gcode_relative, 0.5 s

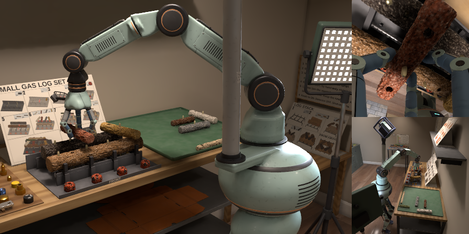R 416 456 141, 0 -1 -100, 9 -100 1, 41, tips 0 -33 147, 21 15 145, -22 15 145. Base. Camera -848 1095 636, 73 -62 -30, -64 -77 3

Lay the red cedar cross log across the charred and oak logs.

G91 G1 X-1.5 Y-0.7 Z-5.9 A1.5 B0.1 C0.5 S26.6
